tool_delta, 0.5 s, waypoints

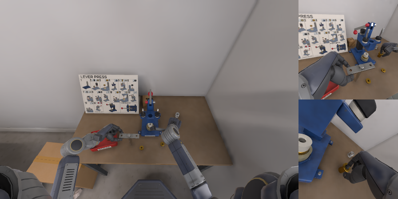R 154 702 364, 18 98 12, 27 -17 95, 4, tips 15 33 125, 16 60 126, 6 44 74, -10 40 66, -21 39 60. L -159 612 268, 63 78 1, -1 2 -100, 12, tips 15 -28 124, 15 -63 126, 7 -45 63, -10 -43 56, -22 -42 51. Base. Head 0 49. Camera 751, 0 75 66, 100 0 0

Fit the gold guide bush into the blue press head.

R500500507500500500496t500507500i501494500m500500500r500500500l500500500 L500500500500500500488t502483495i503518494m500500500r500500500l500500500 B500500500
